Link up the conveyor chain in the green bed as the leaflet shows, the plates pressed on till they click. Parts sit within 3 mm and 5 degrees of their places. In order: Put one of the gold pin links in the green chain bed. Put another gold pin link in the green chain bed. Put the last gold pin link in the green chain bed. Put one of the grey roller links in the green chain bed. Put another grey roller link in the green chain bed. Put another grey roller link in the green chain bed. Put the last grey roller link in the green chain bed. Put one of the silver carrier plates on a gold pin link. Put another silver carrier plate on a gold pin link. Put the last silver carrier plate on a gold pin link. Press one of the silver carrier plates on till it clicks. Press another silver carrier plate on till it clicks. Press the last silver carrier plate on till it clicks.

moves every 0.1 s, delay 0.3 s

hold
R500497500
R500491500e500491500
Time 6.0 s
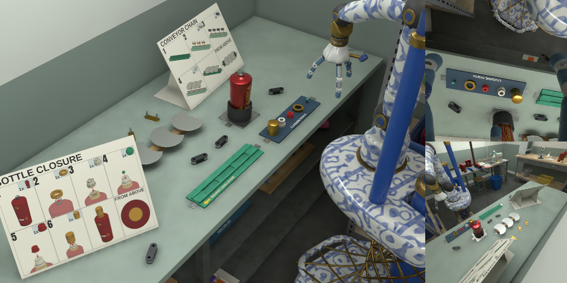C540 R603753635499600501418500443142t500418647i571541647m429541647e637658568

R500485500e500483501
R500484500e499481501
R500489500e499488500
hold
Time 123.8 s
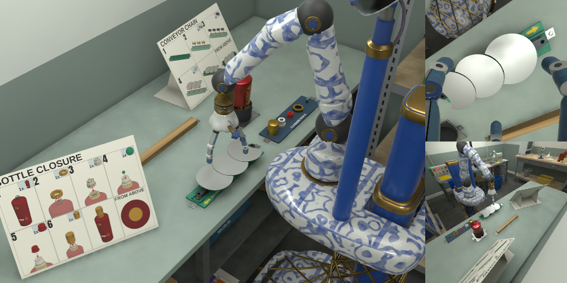C540 R507774569500600500401500514136t500426650i567538648m434538648e564655557

hold
hold
hold
hold
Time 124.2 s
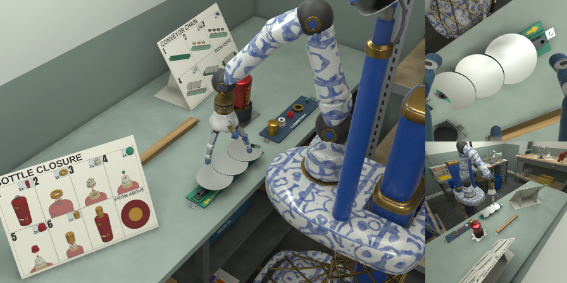C540 R507774569500600500401500514142t500418646i571540647m429541647e564655557

hold
hold
hold
hold
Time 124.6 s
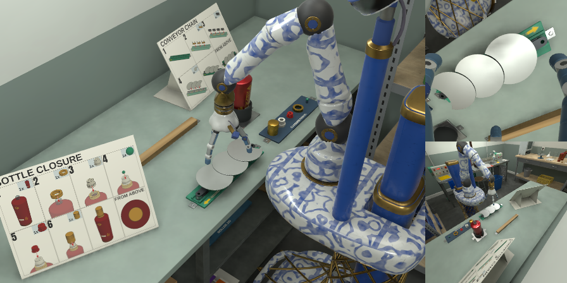C540 R507774569500600500401500513142t500418646i571540647m429541647e564655557

hold
hold
hold
hold
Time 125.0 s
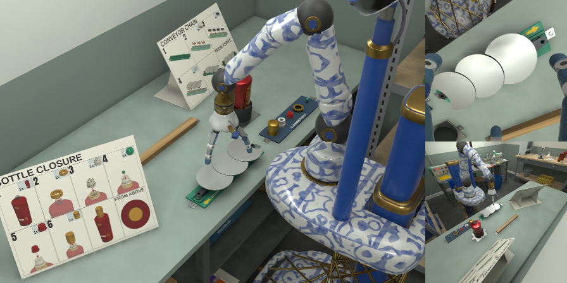C540 R507774569500600500401500513142t500418646i571540647m429541647e564655557

done
